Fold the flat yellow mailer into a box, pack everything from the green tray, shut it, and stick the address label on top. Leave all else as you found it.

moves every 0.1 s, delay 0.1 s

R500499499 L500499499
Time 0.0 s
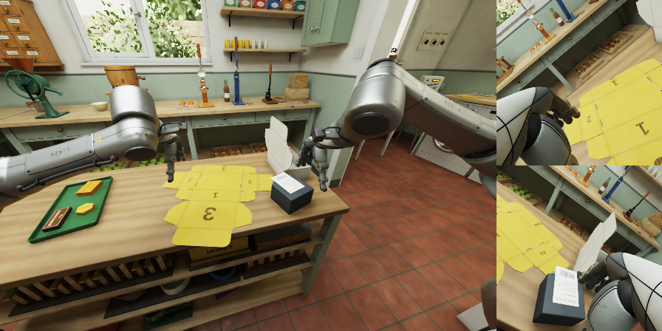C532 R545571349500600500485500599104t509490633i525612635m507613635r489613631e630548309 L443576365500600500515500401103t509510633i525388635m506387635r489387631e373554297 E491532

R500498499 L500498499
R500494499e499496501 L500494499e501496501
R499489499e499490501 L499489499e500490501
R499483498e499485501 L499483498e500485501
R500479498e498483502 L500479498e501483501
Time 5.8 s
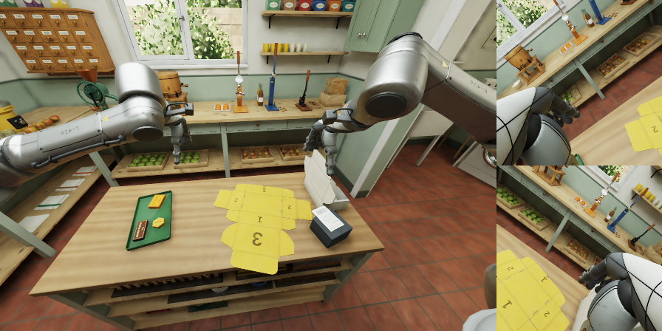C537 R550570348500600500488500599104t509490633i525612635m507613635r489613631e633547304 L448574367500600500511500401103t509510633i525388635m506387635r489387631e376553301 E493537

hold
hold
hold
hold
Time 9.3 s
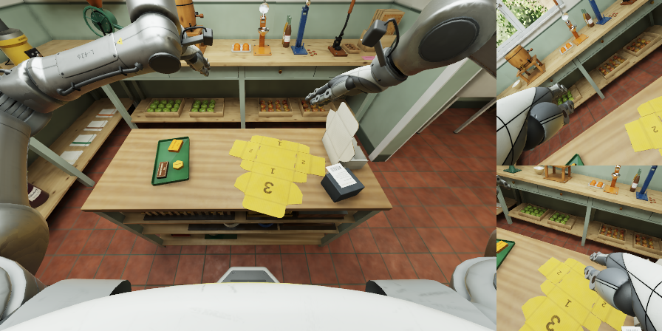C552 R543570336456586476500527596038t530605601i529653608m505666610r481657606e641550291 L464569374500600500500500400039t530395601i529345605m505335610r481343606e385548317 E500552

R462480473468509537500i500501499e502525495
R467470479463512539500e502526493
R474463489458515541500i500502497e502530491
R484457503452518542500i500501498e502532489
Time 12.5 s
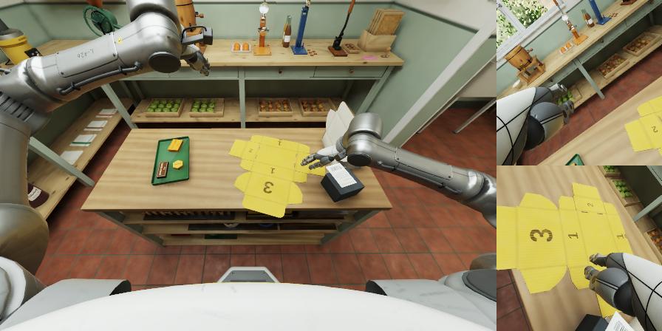C552 R573635338521591465453541578038t530605601i528652609m505666610r481657605e643583278 L464569374500600500500500400039t530395601i529345605m505335610r481343606e385548318 E500552

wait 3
R499499499
R498498499
hold
hold
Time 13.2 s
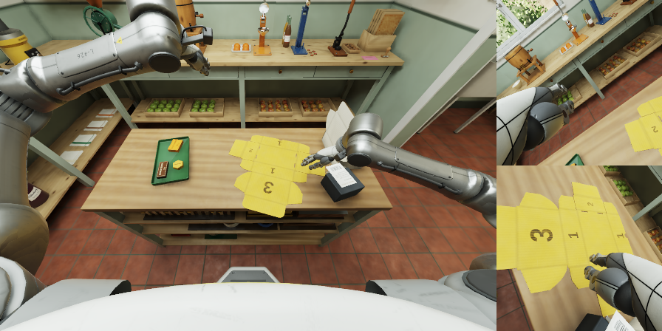C552 R573635338521591465453541578038t530605601i528652609m505666610r481657605e642583278 L464569374500600500500500400039t530395601i529345605m505335610r481343606e385548318 E500552

R500503499 L500502498500501500500
R500519499 L505518495497505502500
R500533498 L509535493494510504500
R500526498 L512543492493513505500
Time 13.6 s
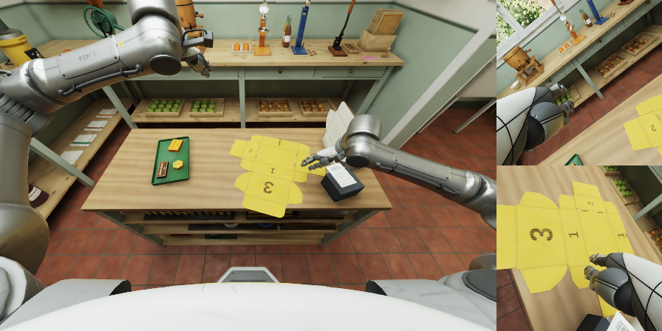C552 R573638338521591465453541578038t530605601i528652609m505666610r481657605e642584278 L465572373499600498497498400039t530395601i528345605m505334610r481343605e385549318 E500552

R500510499 L512545491493513504500
L512544490493513504500
L511544490493512503500
L511544490493512503500
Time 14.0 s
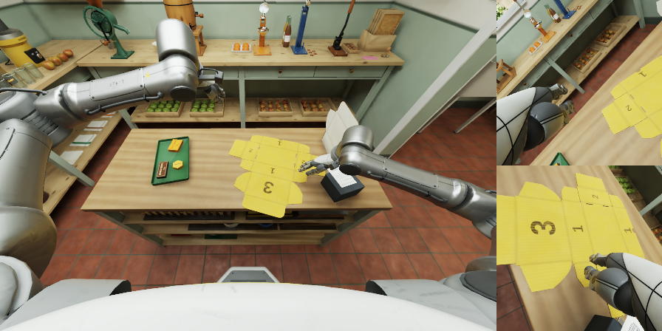C552 R573645338521591465453541578038t530605601i528652609m505666610r481657605e641588276 L470591370490599489479487403039t530395601i528345605m505334610r481343605e388558319 E500552

L511544491493512502500
L511544491493511502500
L511544491493511501500e510520502
L512544490493510501500e509520501
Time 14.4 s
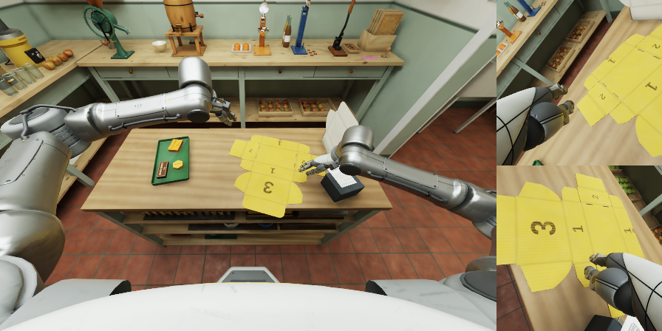C552 R573645338521591465453541578038t530605601i528652609m505666610r481657605e641588276 L475610366484597480463475410039t530395601i528345605m505334610r481343605e391568320 E500552

L511544491494510501500
L511544490494509501500
L511544491494509500500
L511545491494509500500
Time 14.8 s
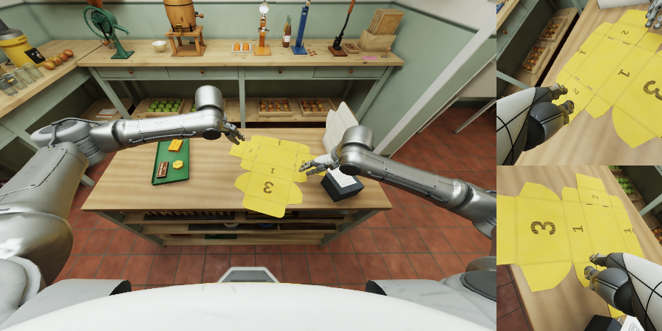C552 R573645338521591465453541578038t530605601i528652609m505666610r481657605e641588276 L479627362479594474452467419039t530395601i528345605m505334610r481343605e396576321 E500552

R499503499 L510545491494508500500
R499521499 L506547493
R499540499 L502548497
R499540499 L499541499
